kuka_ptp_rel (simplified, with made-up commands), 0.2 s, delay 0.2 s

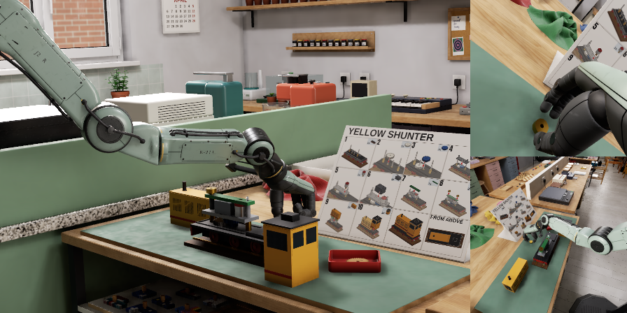R joints 34 32 53 21 -49 -35, 698 -326 42, 5 -2 -100, 99 -14 5, 32, tips 19 31 148, 30 81 149, 8 82 150, -13 48 80. Torso joints 786. Camera -829 -1331 532, 78 60 -17, 60 -80 -4

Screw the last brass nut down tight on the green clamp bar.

PTP_REL {A1 0.00, A2 0.16, A3 -1.07, A4 0.30, A5 0.83, A6 -0.45}
